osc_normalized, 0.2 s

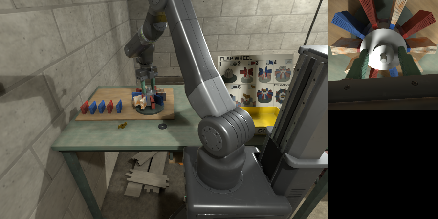R 343 -483 125, 0 0 -100, -75 -66 0, 50. Base. Camera 214 399 558, 4 -84 -54, -100 -3 -3

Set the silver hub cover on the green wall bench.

[-0.001, 0.002, -0.004, 0.000, 0.000, 0.000, 0.59, 0.000, 0.000, 0.000]
